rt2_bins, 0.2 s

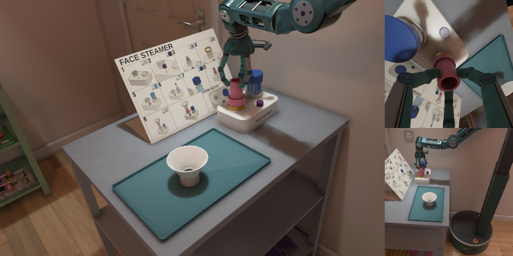R 580 96 154, -13 17 -98, -57 79 21, 38, tips 0 -29 152, 22 13 152, -24 14 152. Base. Camera -226 585 601, 78 -30 -55, -41 -91 -9

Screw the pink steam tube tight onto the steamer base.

0 127 128 128 128 128 42 215 128 128 128 129 128 128 128 128 128 128 128 128
